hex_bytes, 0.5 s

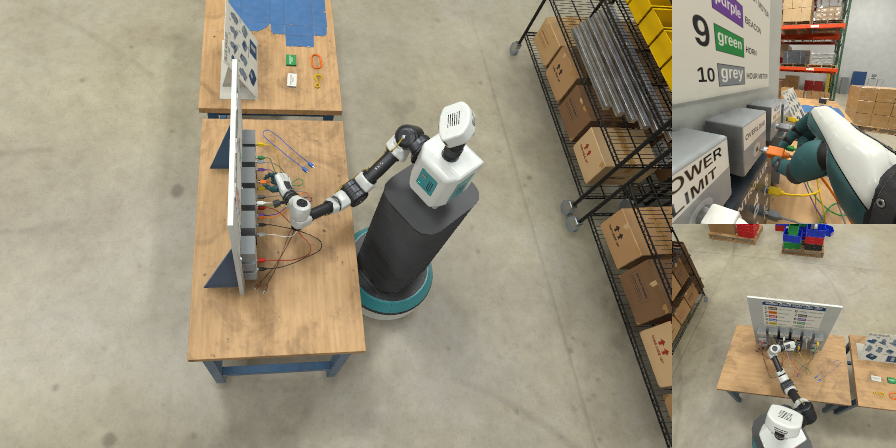R -87 1684 1041, -67 65 36, -1 -50 87, 3, tips 16 34 124, 16 60 125, 6 45 64, -10 42 58, -21 41 52. Base. Camera 1968, 11 88 45, 99 -12 0

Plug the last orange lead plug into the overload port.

8497FC83A800800800FFA800800800800800800800800800800800800800800800800800800
